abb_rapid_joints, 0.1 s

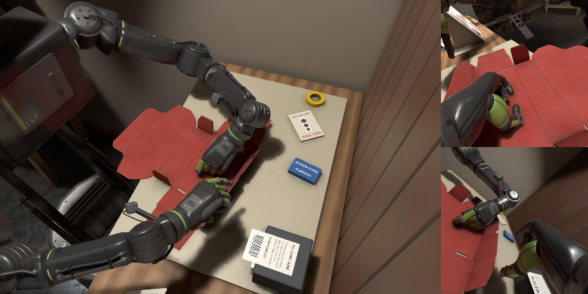R joints 61 20 -57 75 104 -47 -60, 568 59 119, 23 50 -83, 4 85 53, 57, tips 15 -3 124, 15 96 126, 6 43 74, -10 40 66, -22 39 60. L joints 53 37 -49 74 101 -98 -52, 432 187 11, -42 0 -91, 1 100 0, 14, tips 17 -27 106, 17 -67 108, 6 -43 75, -10 -40 66, -22 -39 60. Torso joints 355. Base. Camera 809 -256 895, -34 47 -81, 84 54 -3
T_ROB_R: MoveAbsJ [61.3,20.4,-56.6,74.8,104.0,-47.1,-59.6], vmax, fine, tool0;
T_ROB_R: g_MoveTo 57.4;
T_ROB_R: Set_thumb [15.0,-2.7,124.5];
T_ROB_R: Set_index [15.3,96.0,125.6];
T_ROB_R: Set_middle [6.3,43.3,73.8];
T_ROB_R: Set_ring [-10.3,40.4,66.3];
T_ROB_R: Set_little [-21.5,38.6,59.6];
T_ROB_L: MoveAbsJ [52.5,36.9,-49.2,74.0,101.5,-97.5,-52.0], vmax, fine, tool0;
T_ROB_L: g_MoveTo 13.7;
T_ROB_L: Set_thumb [16.9,-26.7,105.8];
T_ROB_L: Set_index [17.2,-67.2,107.7];
T_ROB_L: Set_middle [6.4,-43.5,74.7];
T_ROB_L: Set_ring [-10.4,-40.0,66.2];
T_ROB_L: Set_little [-21.7,-39.0,60.0];
Set_torso [354.7];
Set_base [0.0,0.0,0.0];

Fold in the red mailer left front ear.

T_ROB_R: MoveAbsJ [61.4,20.1,-56.5,74.2,104.1,-47.3,-59.9], vmax, fine, tool0;
T_ROB_R: g_MoveTo 57.3;
T_ROB_R: Set_thumb [15.7,-3.2,124.5];
T_ROB_R: Set_middle [6.3,42.7,73.7];
T_ROB_R: Set_ring [-10.4,40.6,66.4];
T_ROB_R: Set_little [-21.3,38.6,59.6];
T_ROB_L: MoveAbsJ [52.0,36.5,-49.6,72.8,101.0,-97.2,-53.0], vmax, fine, tool0;
T_ROB_L: g_MoveTo 12.0;
T_ROB_L: Set_thumb [12.0,-28.6,106.3];
T_ROB_L: Set_index [16.2,-68.2,108.9];
T_ROB_L: Set_middle [6.3,-43.6,75.0];
T_ROB_L: Set_ring [-10.5,-40.0,66.2];
T_ROB_L: Set_little [-21.3,-39.7,59.5];
Set_base [0.0,0.1,0.0];
